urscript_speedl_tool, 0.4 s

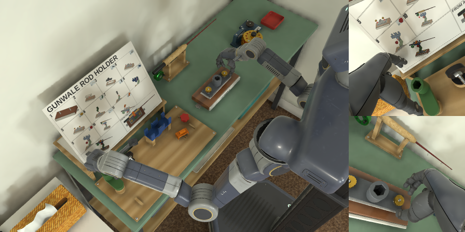R 232 1168 1030, 0 100 0, -64 0 77, 46, tips 15 13 126, 23 82 127, 6 67 121, -9 40 66, -22 39 59. L -255 1122 517, 0 100 1, 77 0 -64, 96, tips 16 12 123, 24 -106 124, 7 -106 125, -10 -40 66, -22 -39 60. Base. Camera 1252, 0 83 55, 100 0 0

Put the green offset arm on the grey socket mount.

speedl(in_tool([0.000, 0.000, 0.000, 0.00, 0.00, 0.00]), a=5) # right
rq_move(66) # right
set_thumb([0.002, -0.042, -0.007]) # right
set_index([-0.010, 0.035, -0.007]) # right
set_middle([0.000, -0.032, -0.085]) # right
set_ring([0.000, 0.000, 0.000]) # right
set_little([0.000, 0.000, 0.000]) # right
speedl(in_tool([0.000, 0.000, 0.000, 0.00, 0.00, 0.00]), a=5) # left
rq_move(0) # left
set_thumb([0.000, 0.000, 0.000]) # left
set_index([0.000, 0.000, 0.000]) # left
set_middle([0.000, 0.000, 0.000]) # left
set_ring([0.000, 0.000, 0.000]) # left
set_little([0.000, 0.000, 0.000]) # left
set_base([0.000, 0.000, 0.000])
